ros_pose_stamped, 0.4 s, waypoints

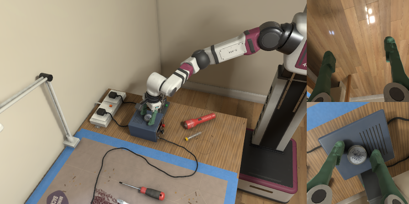R 386 -648 865, 15 -22 -96, -61 -79 8, 54. L 562 212 872, 0 0 -100, 0 100 0, 100. Camera 1013 -307 1703, -62 -30 -72, -36 93 -8
right_pose: {position: {x: 0.3864, y: -0.6484, z: 0.8648}, orientation: {x: 0.939, y: -0.316, z: 0.109, w: 0.082}}
right_gripper: {position: 0.0544}
left_pose: {position: {x: 0.5621, y: 0.2117, z: 0.8724}, orientation: {x: 0.000, y: -1.000, z: -0.001, w: 0.000}}
left_gripper: {position: 0.1000}

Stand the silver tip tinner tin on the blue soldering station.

right_pose: {position: {x: 0.3828, y: -0.6432, z: 0.8927}, orientation: {x: 0.939, y: -0.316, z: 0.109, w: 0.082}}
left_pose: {position: {x: 0.5620, y: 0.2119, z: 0.8725}, orientation: {x: 0.000, y: -1.000, z: 0.000, w: 0.000}}
